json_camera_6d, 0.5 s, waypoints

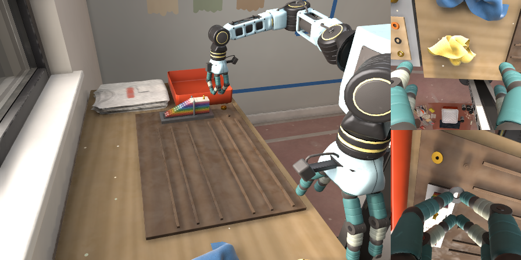R 89 -164 1184, 1 84 54, 49 46 -74, 8, tips 19 -11 131, 19 13 132, -19 6 130, -19 -6 130. L 220 136 457, 1 84 54, -25 -52 82, 112, tips 19 66 131, 19 -66 131, -19 -66 131, -19 66 131. Base. Camera 1434, -1 -84 -54
{"right": {"position": [0.089, -0.164, 1.184], "rotation": [0.874, -0.266, 0.406, 0.486, 0.464, -0.741], "gripper": 0.008, "thumb": [0.019, -0.011, 0.131], "index": [0.019, 0.013, 0.132], "middle": [-0.019, 0.006, 0.130], "ring": [-0.019, -0.006, 0.130]}, "left": {"position": [0.220, 0.136, 0.457], "rotation": [-0.969, 0.143, -0.202, -0.247, -0.518, 0.819], "gripper": 0.112, "thumb": [0.019, 0.066, 0.131], "index": [0.019, -0.066, 0.131], "middle": [-0.019, -0.066, 0.131], "ring": [-0.019, 0.066, 0.131]}, "base": [0.000, 0.000, 0.000]}

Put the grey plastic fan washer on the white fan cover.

{"right": {"position": [0.023, -0.157, 1.194], "rotation": [0.776, -0.344, 0.528, 0.630, 0.406, -0.662], "gripper": 0.000, "thumb": [0.019, -0.004, 0.129], "index": [0.019, 0.001, 0.128], "middle": [-0.019, 0.001, 0.127], "ring": [-0.019, 0.000, 0.128]}, "left": {"position": [0.219, 0.136, 0.457], "rotation": [-0.969, 0.143, -0.202, -0.247, -0.519, 0.819], "gripper": 0.112, "thumb": [0.019, 0.066, 0.131], "index": [0.019, -0.066, 0.131], "middle": [-0.019, -0.066, 0.131], "ring": [-0.019, 0.066, 0.131]}, "base": [0.000, 0.000, 0.000]}
